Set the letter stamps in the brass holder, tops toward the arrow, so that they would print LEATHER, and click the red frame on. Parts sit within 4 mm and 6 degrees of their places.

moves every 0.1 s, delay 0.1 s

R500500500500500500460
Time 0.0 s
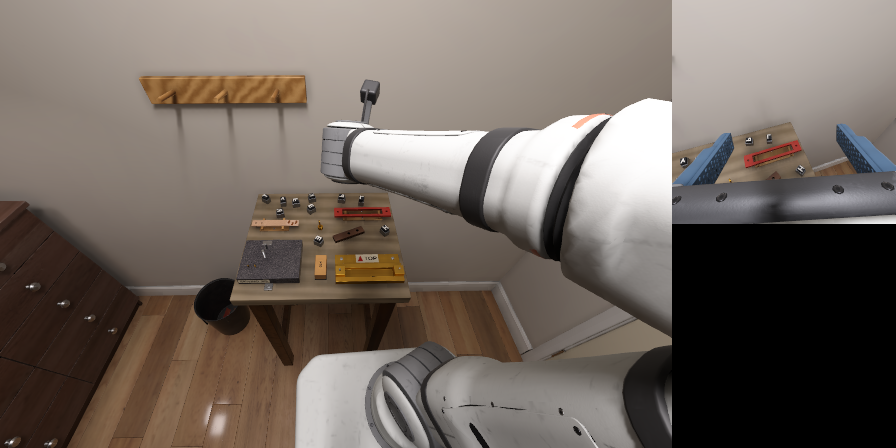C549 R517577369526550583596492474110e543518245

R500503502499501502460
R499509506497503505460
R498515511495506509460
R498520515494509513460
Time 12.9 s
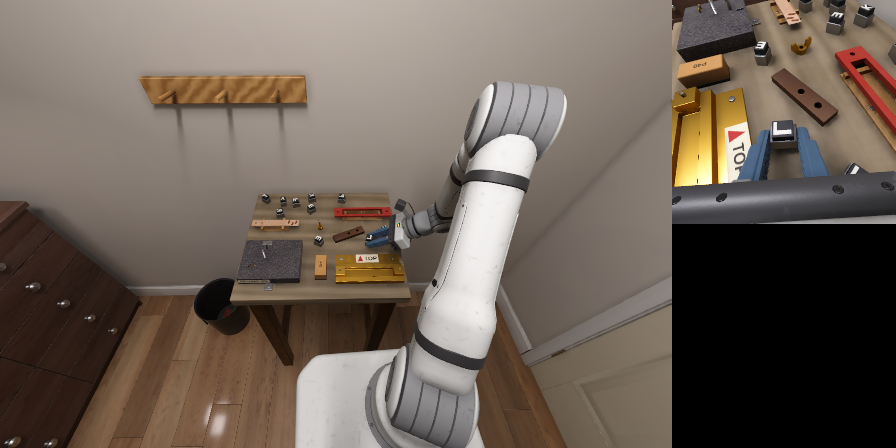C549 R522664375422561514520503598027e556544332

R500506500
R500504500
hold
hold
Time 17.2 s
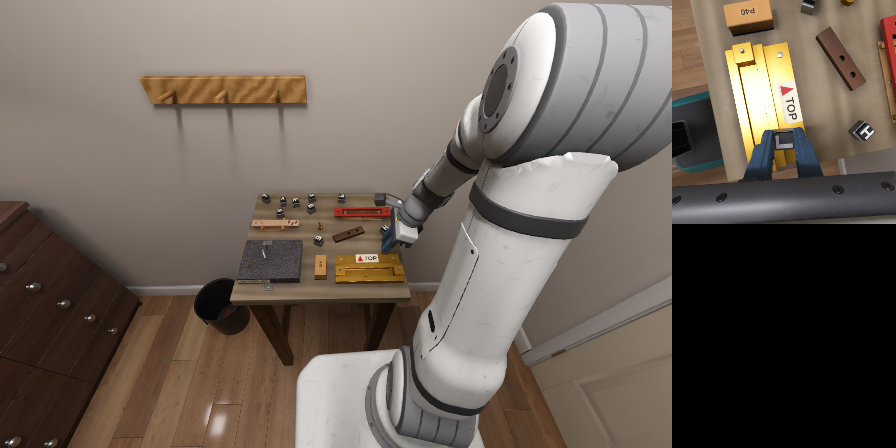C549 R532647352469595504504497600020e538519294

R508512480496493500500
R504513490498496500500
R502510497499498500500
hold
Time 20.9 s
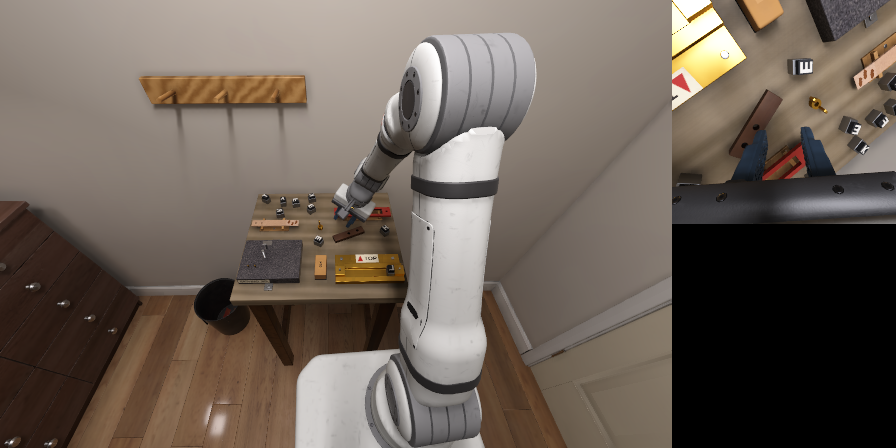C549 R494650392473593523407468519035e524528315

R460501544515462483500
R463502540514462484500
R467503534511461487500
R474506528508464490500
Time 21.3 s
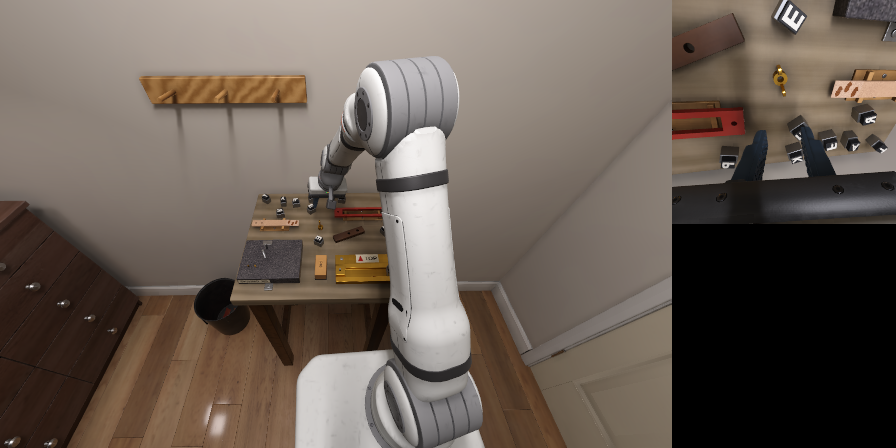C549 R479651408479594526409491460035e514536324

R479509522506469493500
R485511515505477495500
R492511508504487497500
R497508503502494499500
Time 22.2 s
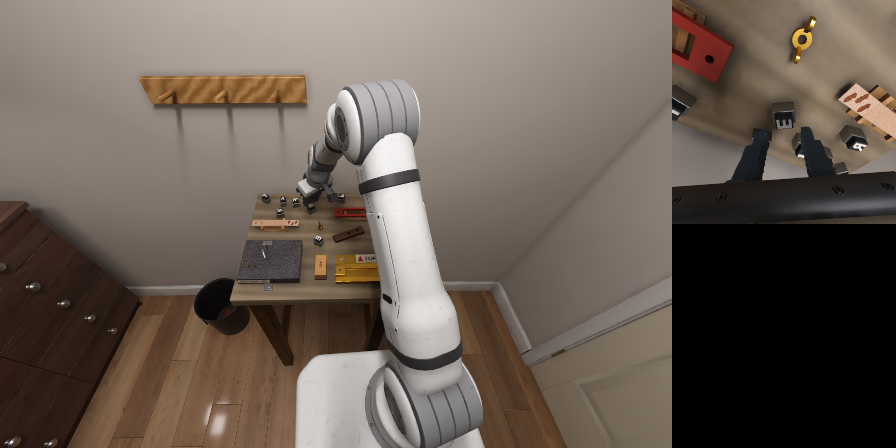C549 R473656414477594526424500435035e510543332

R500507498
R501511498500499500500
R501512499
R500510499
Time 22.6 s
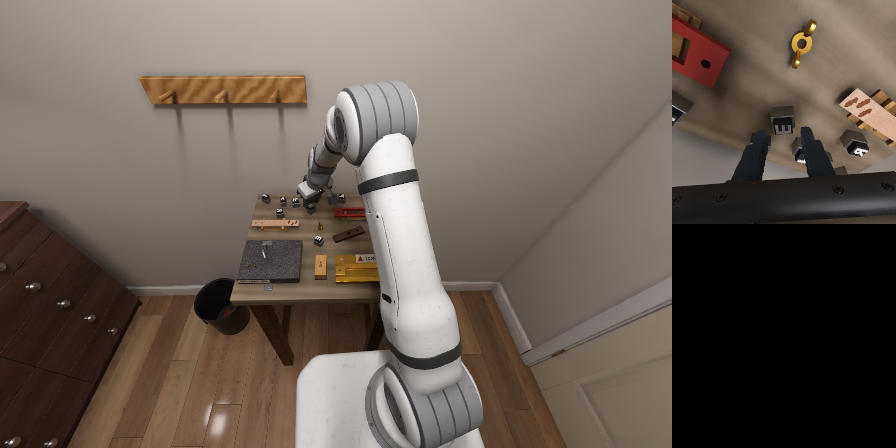C549 R474660413477594526425500434035e510544333

R500506499
R500503500
hold
hold
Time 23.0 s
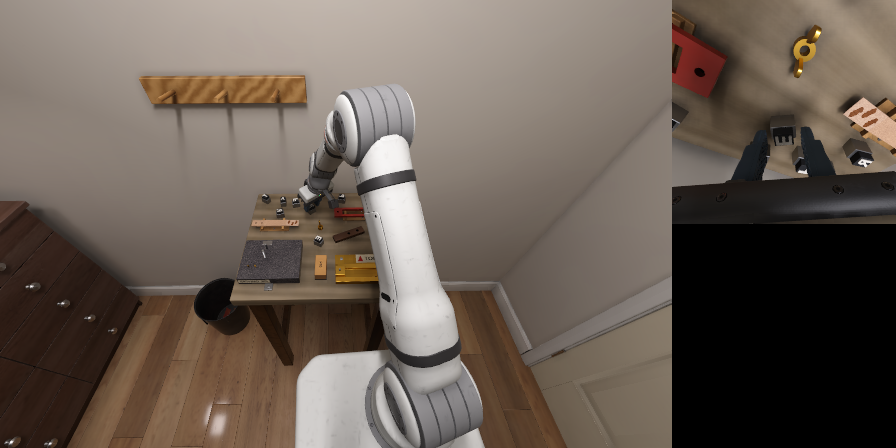C549 R474662413477594526425500434035e509545334

hold
R500500500500500500465
hold
hold
hold
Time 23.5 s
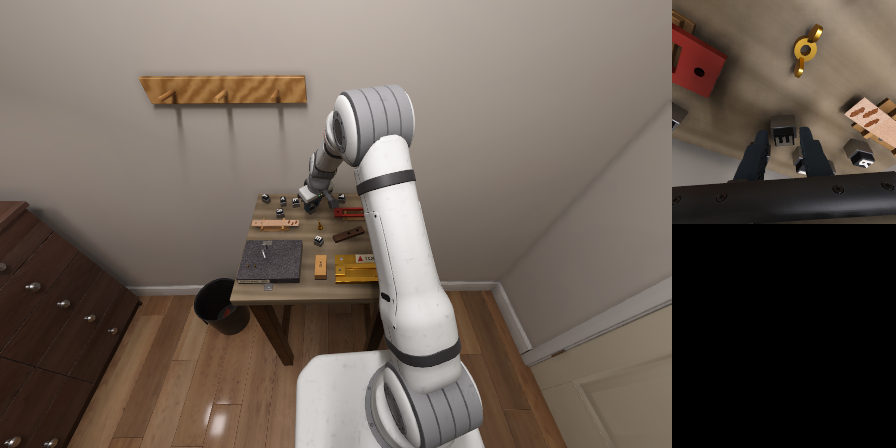C549 R474662413477594526425500434023e509545334

hold
hold
R500498500
R500489500
R501478498500502499500
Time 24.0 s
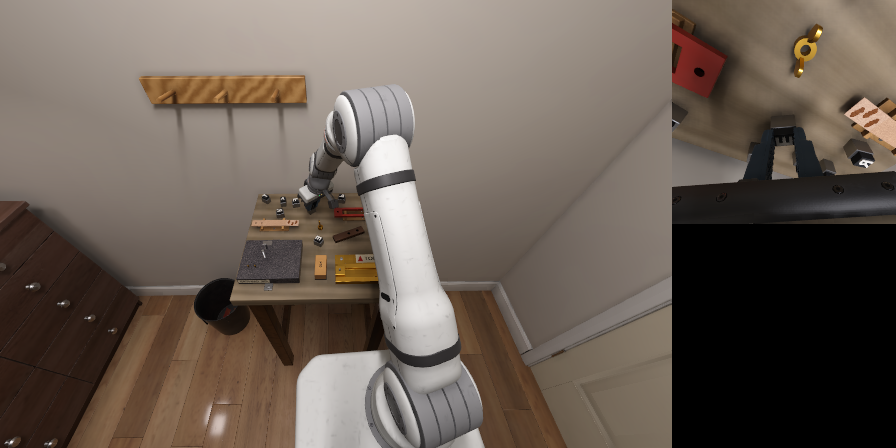C549 R474662413477594526425500434020e509545333

R507468492499509499500
R514465484498517500500
R525471472497527503500
R534481461497535505500
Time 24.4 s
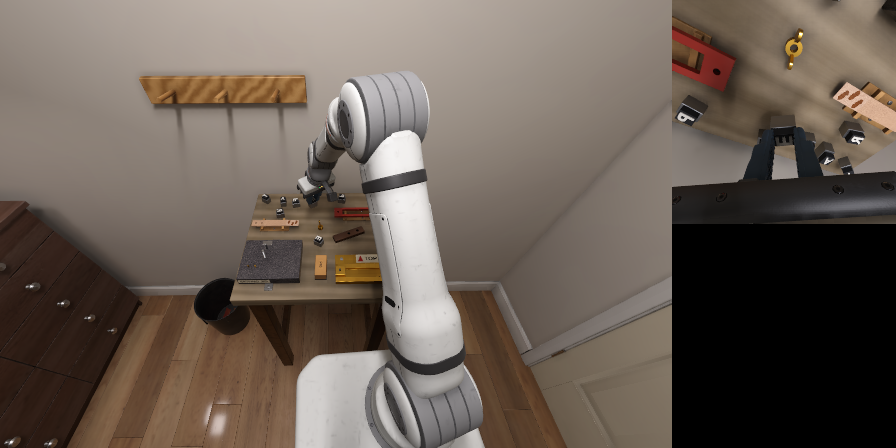C549 R478649408482594528414499449020e513535322

R538490456498539505500
R539496454498541505500
R540499453497541503500
R541500453496542502500
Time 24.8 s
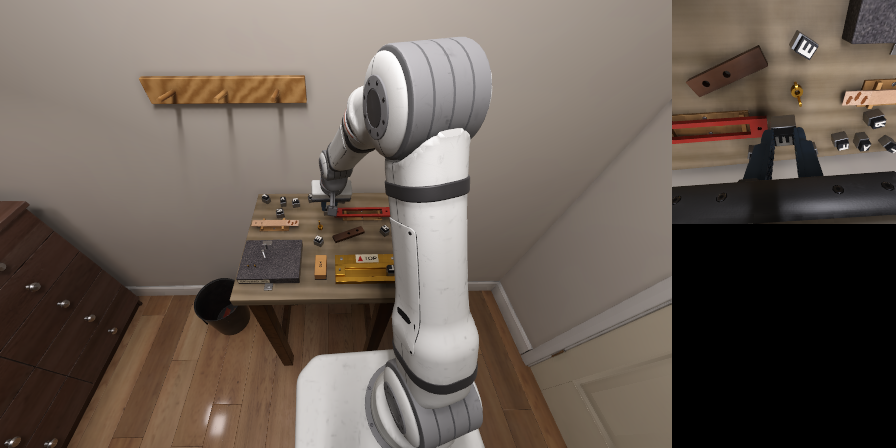C549 R496646387494594532401490512020e519525307

R541500453496542502500
R541500453498542501500
R540500453498543499500
R538501455498543498500
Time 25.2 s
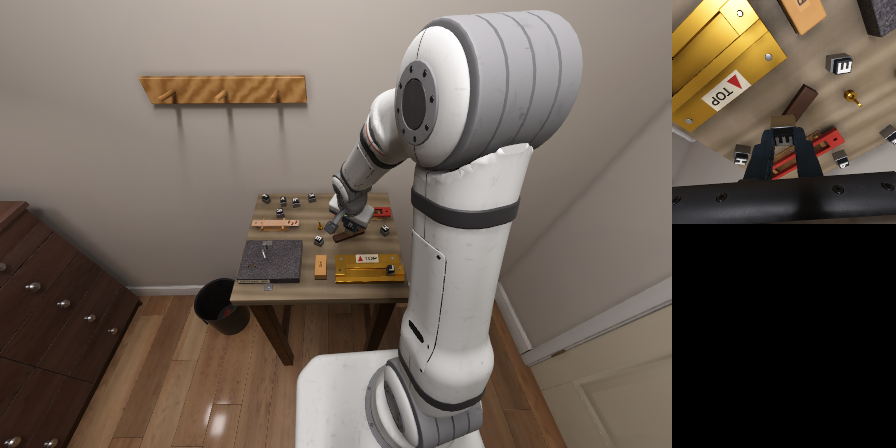C549 R514646367511596527427489568020e524519294

R534503460496543496500
R530505464494542495500
R524508470494538494500
R519511477496531493500
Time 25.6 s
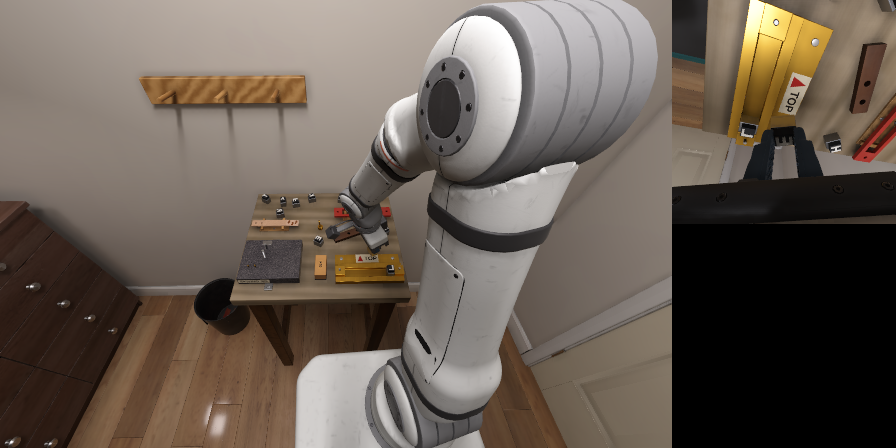C549 R526647353527596511472497596020e525519292

R511512486498520495500
R504511494499510497500
R501506498500504499500
R500502500
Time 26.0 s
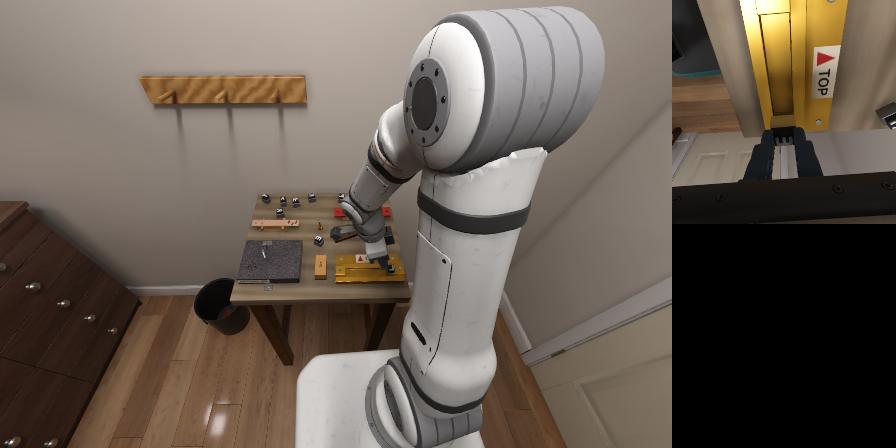C549 R530652347534594500498500600020e523521298

hold
hold
R501501500
R502502500
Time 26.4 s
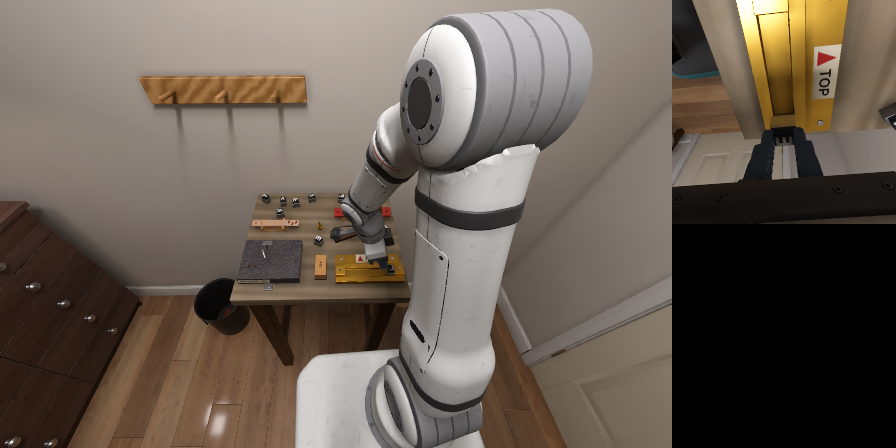C549 R530653348534594501498500600020e523521298

R502505500
R501509500
R500512500
R500512500
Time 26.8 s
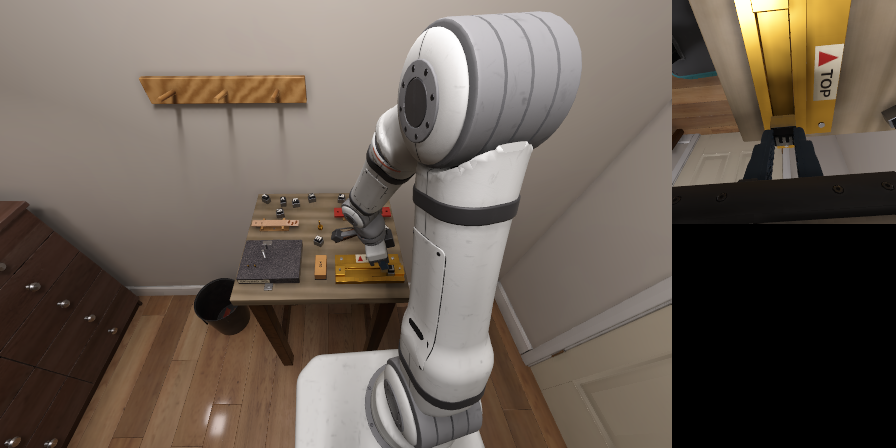C549 R530656348534594501498500600020e523522302

R500510500
R501508499
R502505499
R503503500
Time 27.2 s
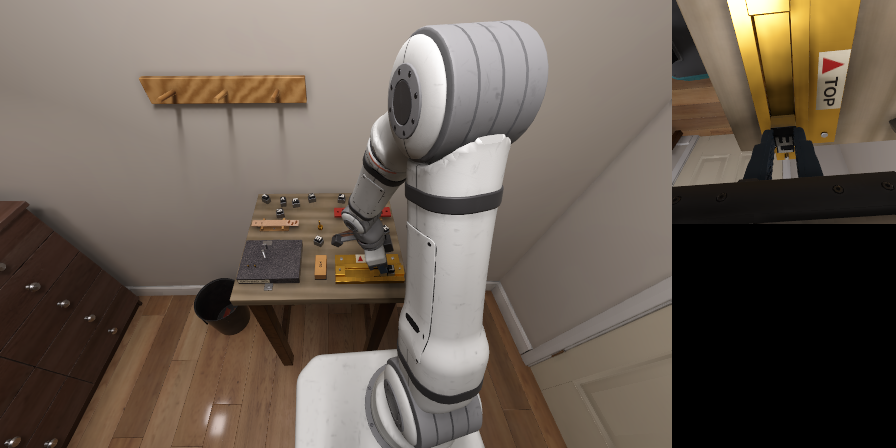C549 R531660347534594501498500600020e522524305

R502503500
R501503500
hold
hold
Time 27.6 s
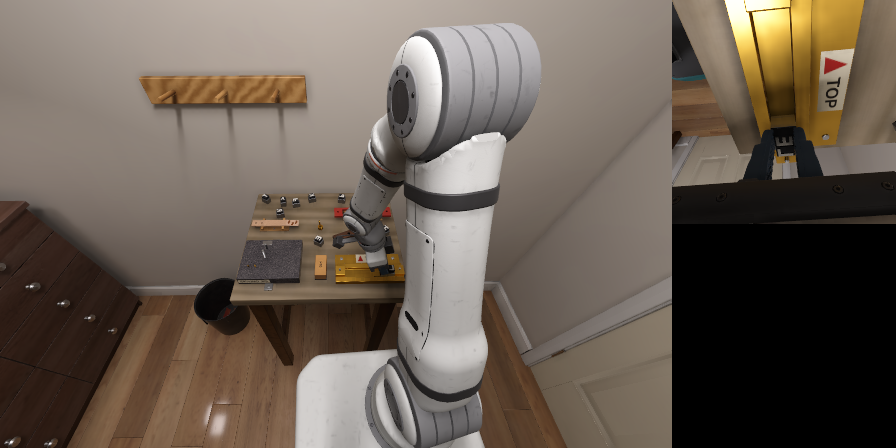C549 R531661348534594501498500600020e522524306

R501501500500500500515
hold
hold
hold
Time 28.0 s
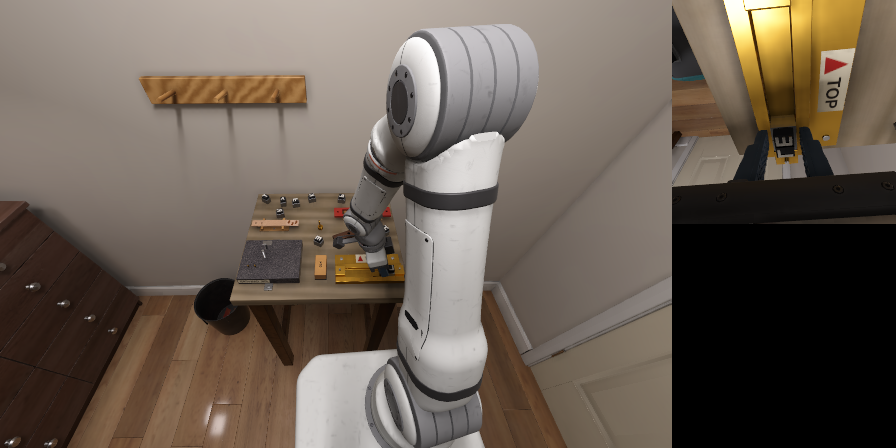C549 R531661348534594501498500600035e522524306

R500497500
R499488501
R495478504501500501500
R483476515504499503500
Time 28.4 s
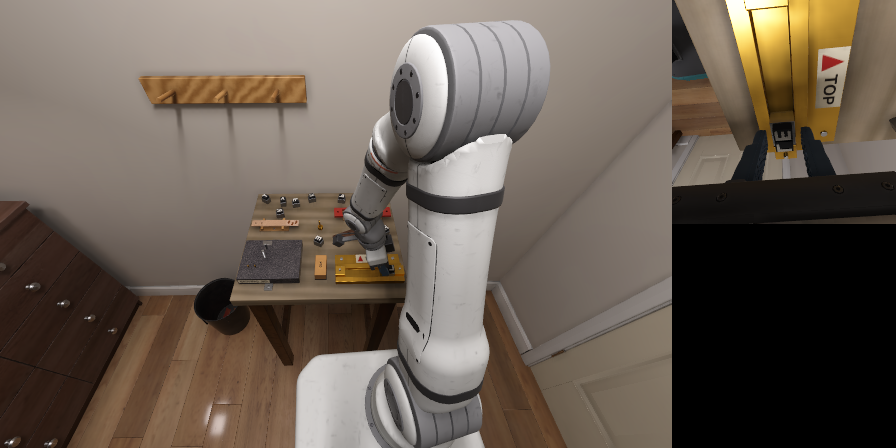C549 R530657348533594501498499600035e523522302

R470480529507498505500
R458489540509498509500
R452495546510497513500
R450499548512497515500
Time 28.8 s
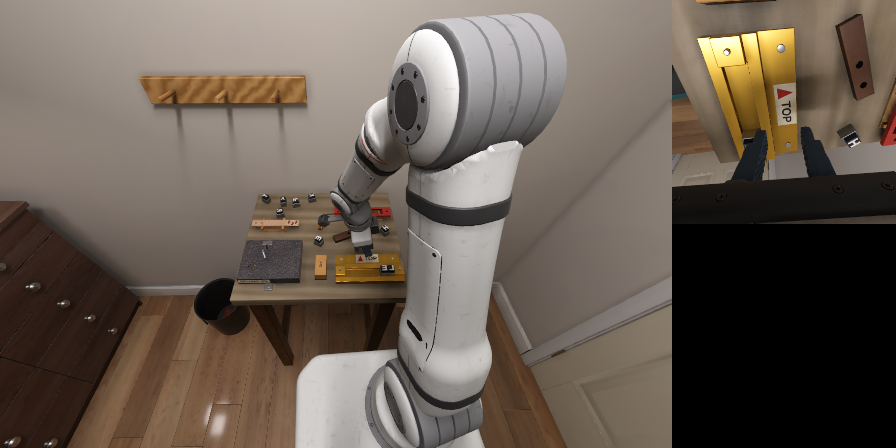C549 R511651366518597516495485599035e520522301

R449500549513497517500
R448500547510497517500
R449500546506497516500
R449501546503497515500
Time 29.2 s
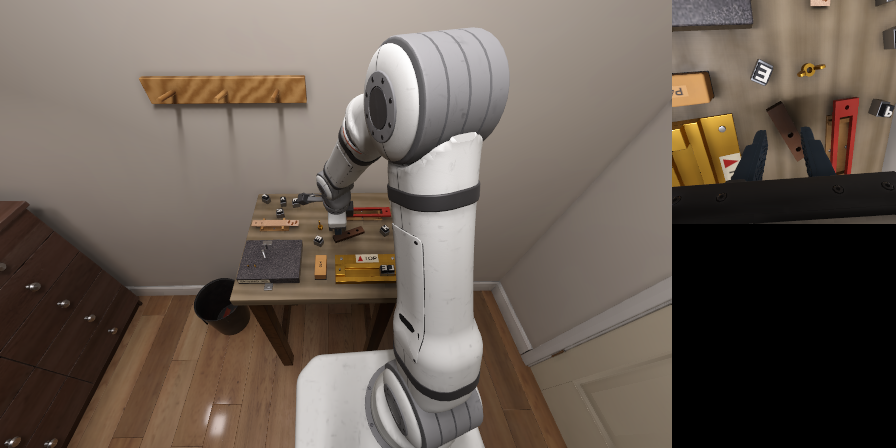C549 R490650386495596528497472596035e516527310

R449501546502497514500
R450500546501497511500
R451500545500498507500
R452501543496499503500
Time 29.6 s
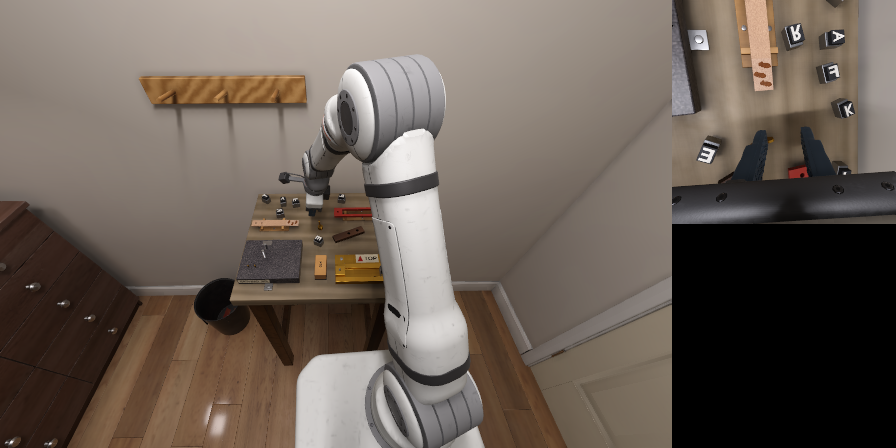C549 R471650403482594528497472596035e509536322

R454502540491498501500
R459504536488497504500
R463505530487497508500
R469507523487497511500
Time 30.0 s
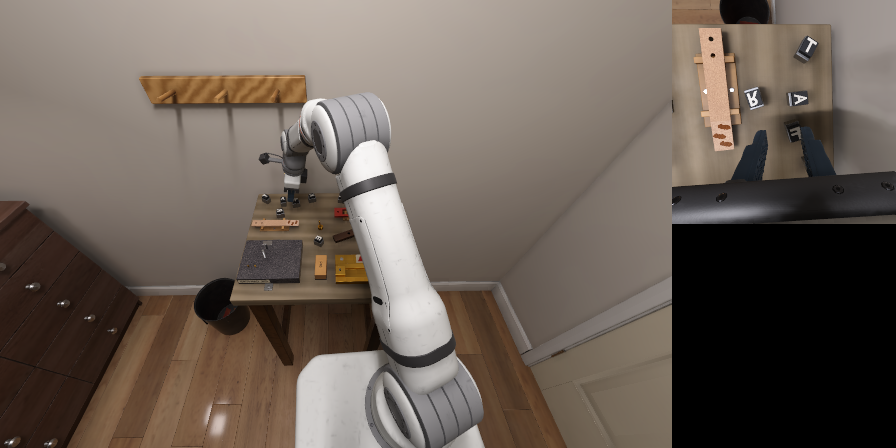C549 R453651418476597511495488599035e500553337

R475509517487497511500
R485511511492498508500
R494511505497500505500
R498506501
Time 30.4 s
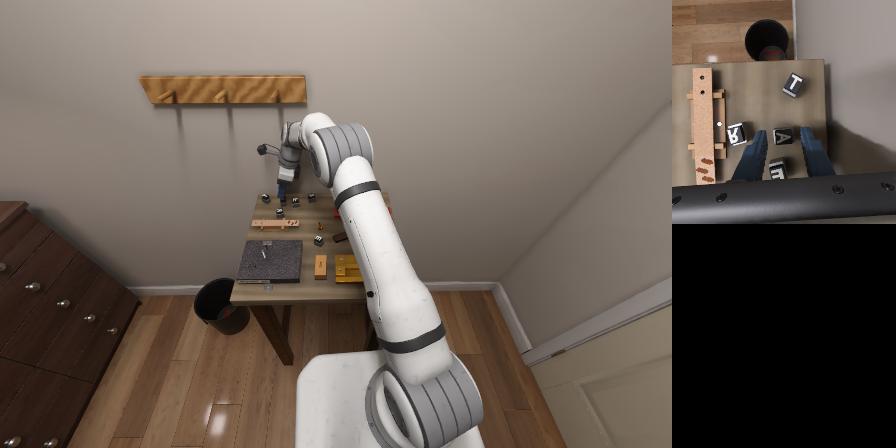C549 R445656424465594498493500600035e499566346

hold
R500501500500500500500
hold
hold
R501504499500499500500
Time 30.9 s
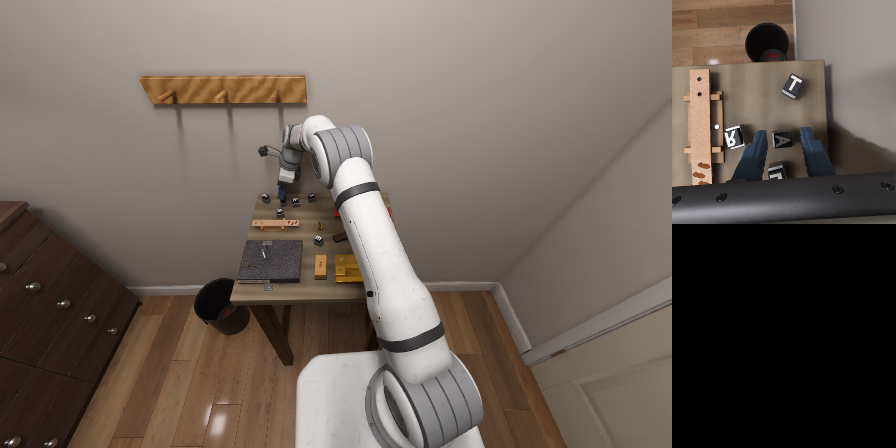C549 R445656424465594498493500600035e499566347

R501509498
R501512498
R501510499
R501507499
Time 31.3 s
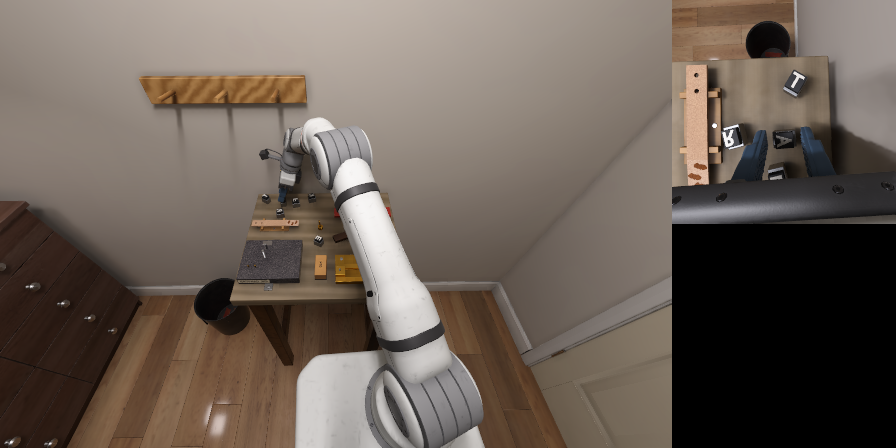C549 R445660423465593497492500600035e499568347

R500505500
hold
hold
hold
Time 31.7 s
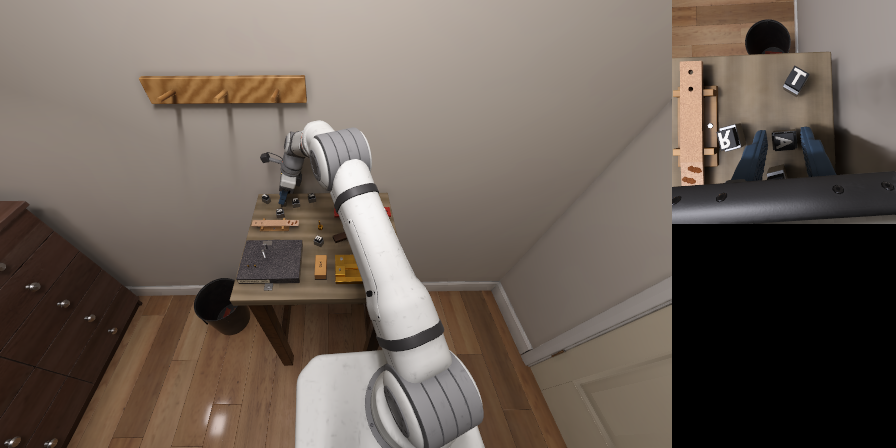C549 R445662423465593497492500600035e498568348

R500500499500500500465
hold
hold
hold
hold
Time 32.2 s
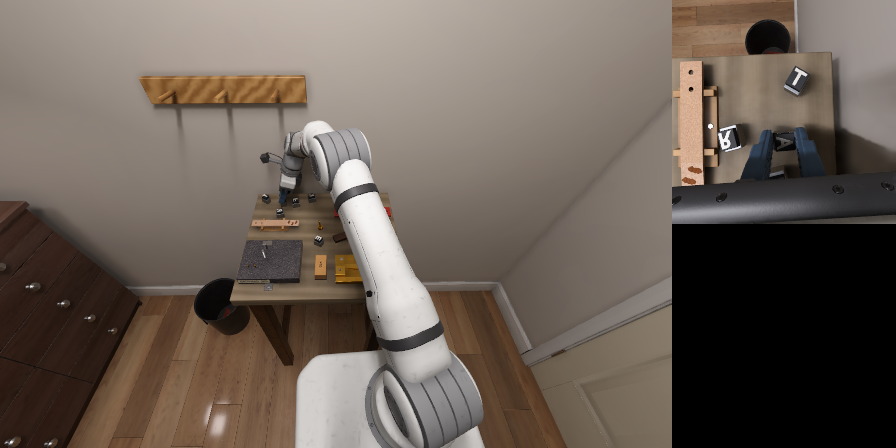C549 R445662423465593497492500600021e498568348

hold
R501497500
R501487500501500500500
R502476499503500499500
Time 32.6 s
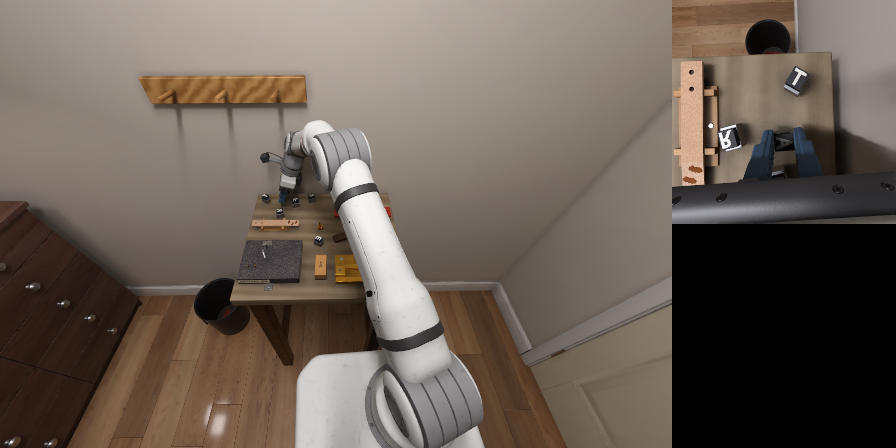C549 R446660423465594498492499600020e499567347

R511466492507501496500
R522464483511502494500
R536471471514503492500
R545484462514504492500
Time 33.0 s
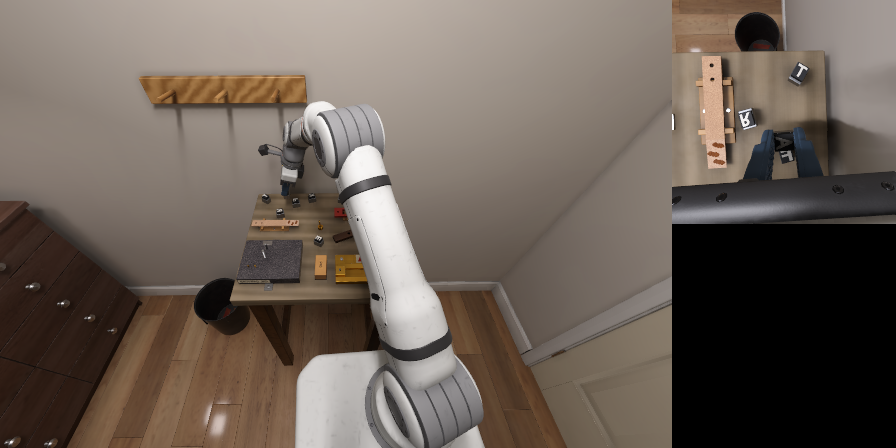C549 R457647414474595516495482598020e503548334

R548493458511503495500
R548497456508502498500
R548499455505501500500
R547499454501501501500
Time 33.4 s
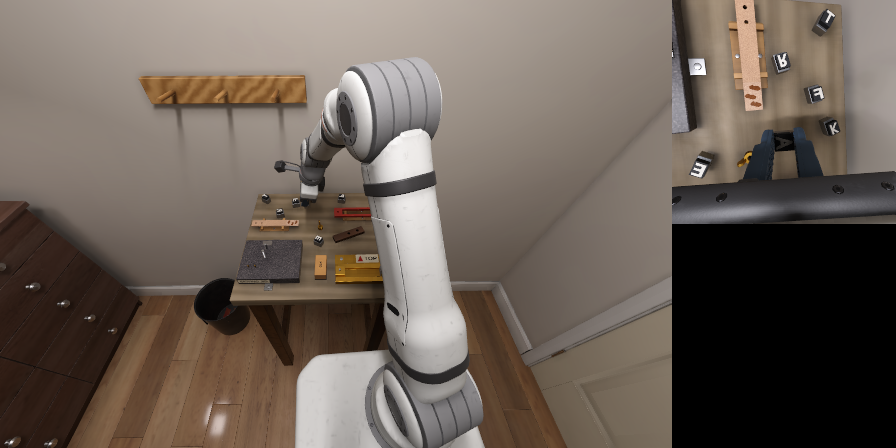C549 R475646398476593527497471596020e513531317

R547500454497501503500
R547500453495500504500
R547500453493499505500
R546500452491499505500
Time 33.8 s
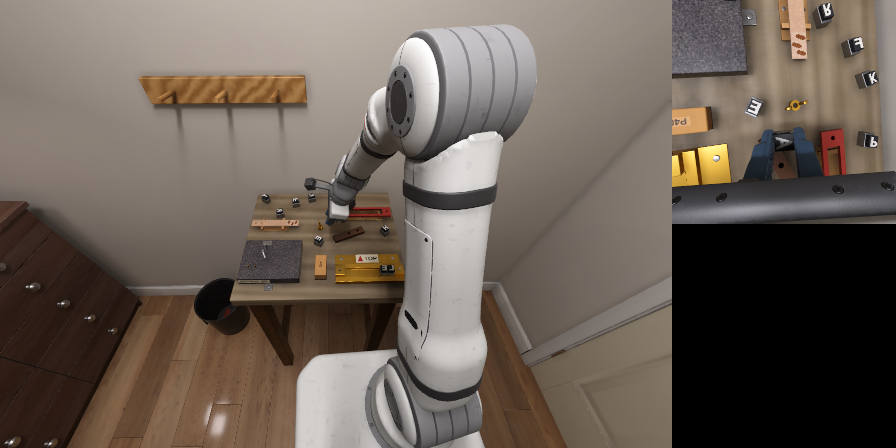C549 R498646375470593521499478598020e524523304

R545500453490499504500
R544500454490499503500
R541502458491499502500
R536504463491499502500
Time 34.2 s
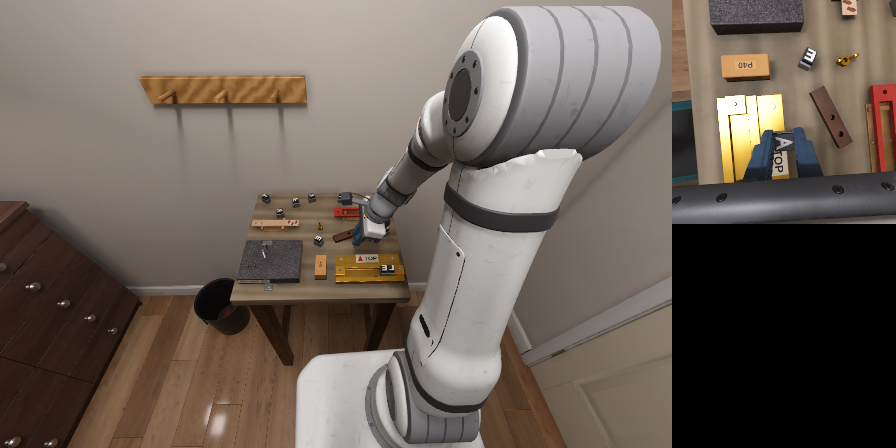C549 R514646358466594510498489599020e532519295

R529508470491499502500
R522511477492499501500
R513513487
R506512494498500500500
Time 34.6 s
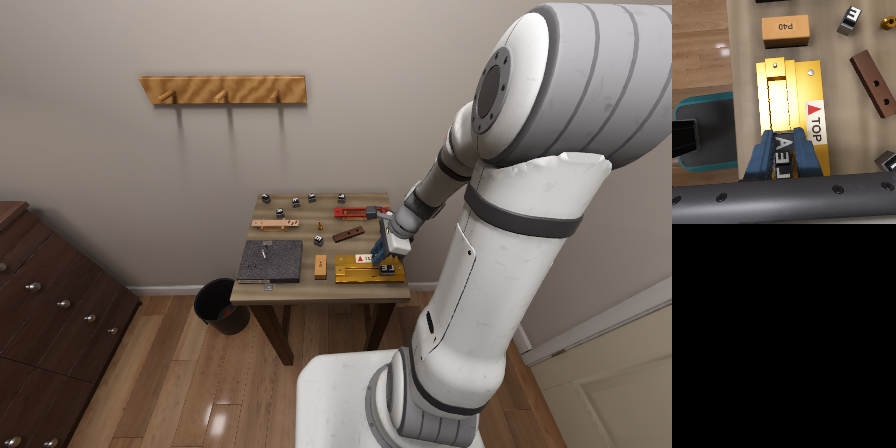C549 R523650348465594500498499600020e536520296

R502508498
hold
hold
hold
R500505501
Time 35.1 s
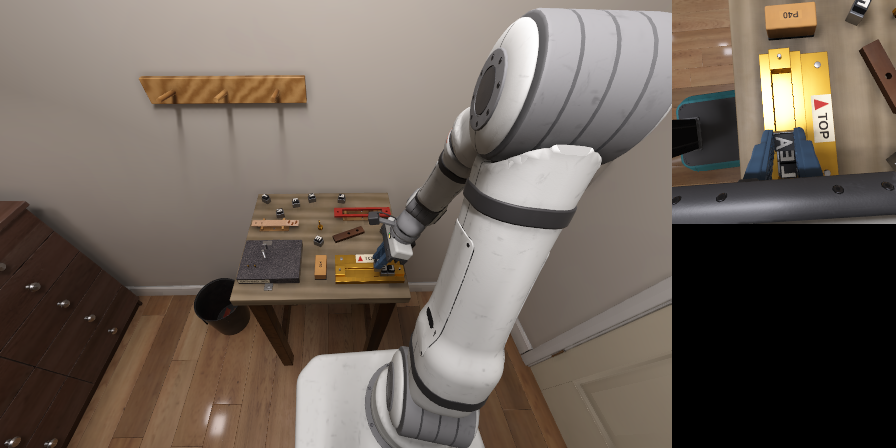C549 R524653347465594499498500600020e537521298

R499510501
R499513500
R500512499
R501510500
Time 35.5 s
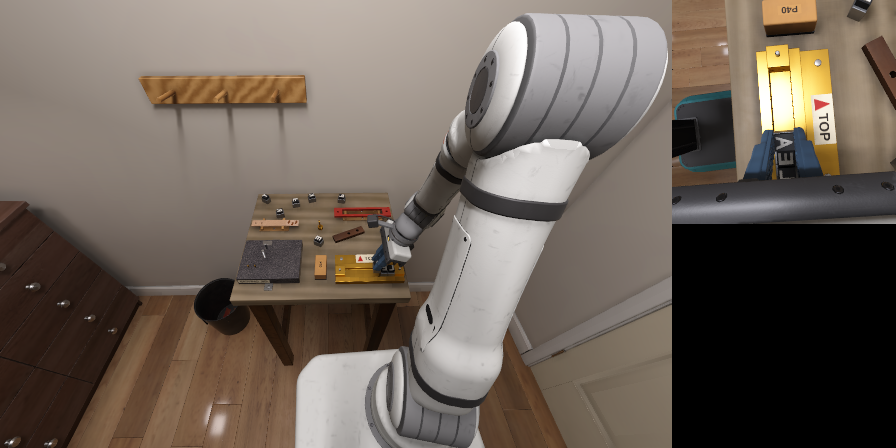C549 R524657347465594499498500600020e538522303

R501508500
R502506500
R503503500
R502503500
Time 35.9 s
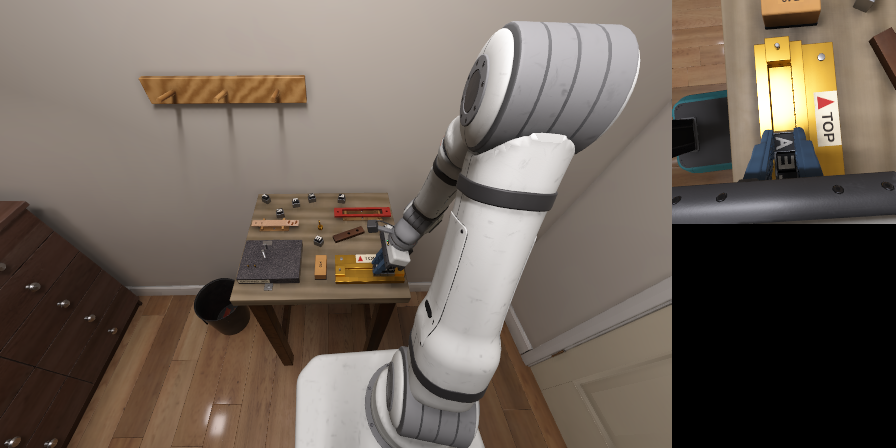C549 R525660348464593499498500600020e539524306

R501503500
hold
hold
R501501500500500500515
hold
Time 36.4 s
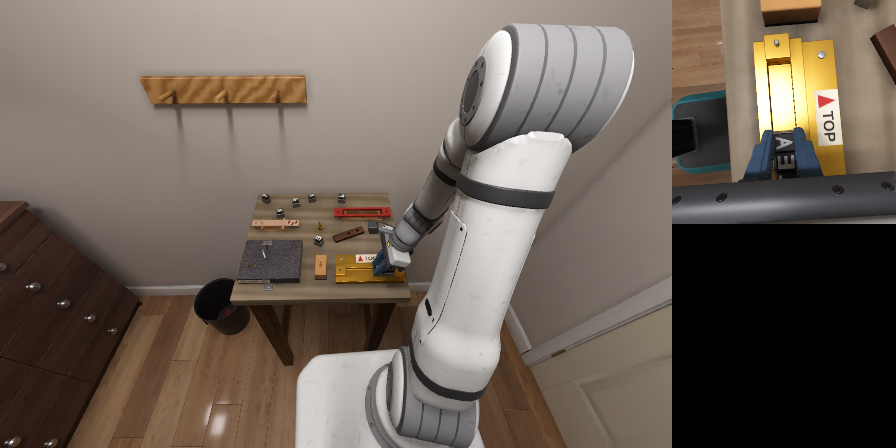C549 R525661348464593499498500600020e539524307

hold
hold
hold
hold
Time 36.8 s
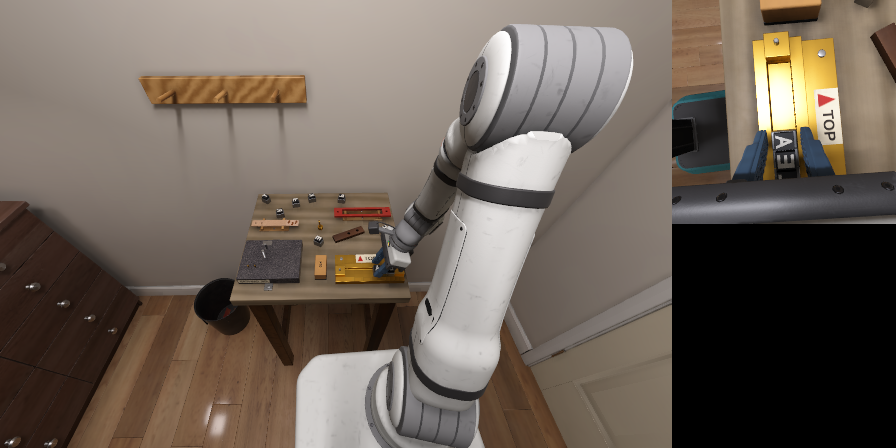C549 R525661348464593499498500600035e539524307

R500493501
R499482502
R490476508502499499500
R475477520506497498500
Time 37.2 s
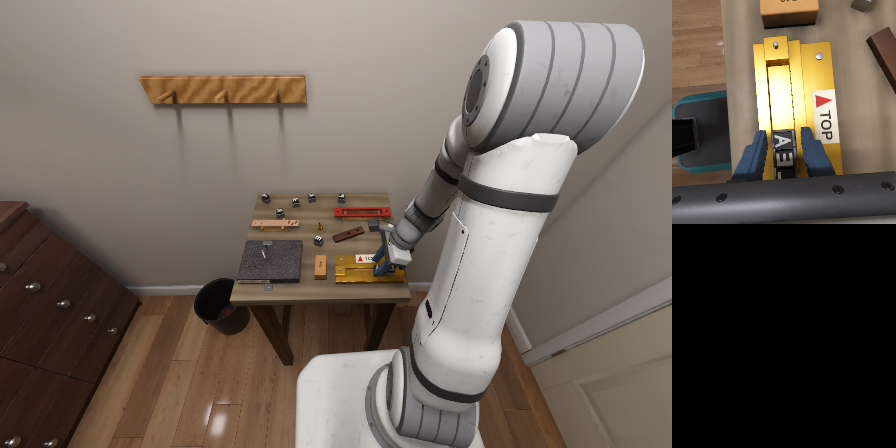C549 R524656348464593500498499600035e537522301

R462484532508494496500
R454492538510491495500
R451497541511489494500
R450499542512488493500
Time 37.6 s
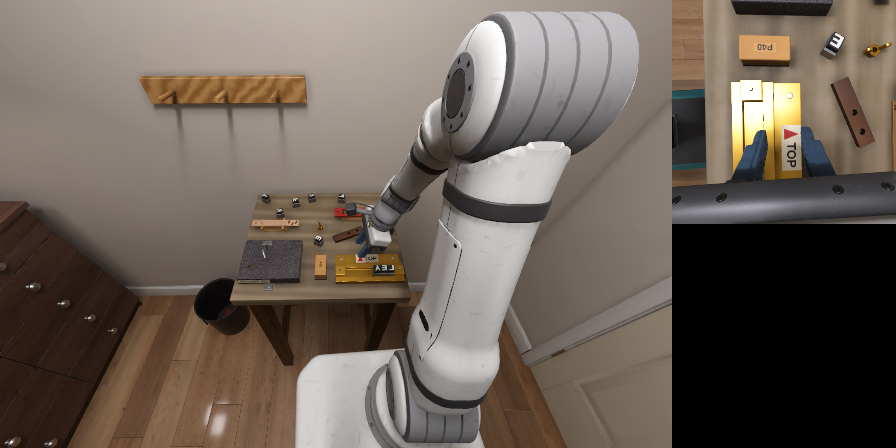C549 R508651362470595508487487598035e528522302

R449500543512487492500
R449501543512487492500
R449501543513487492500
R450500542513487491500
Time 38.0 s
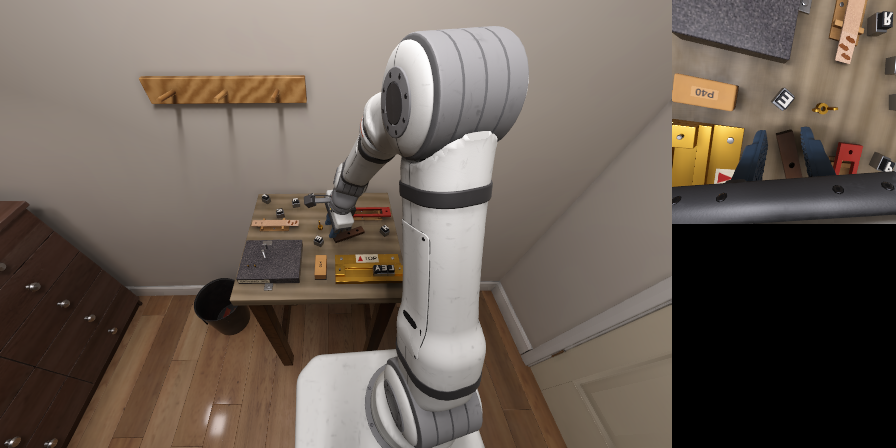C549 R486651380479596520466474591035e516527311

R450500542512487491500
R449500543511487490500
R449501542508486493500
R448501541503486498500
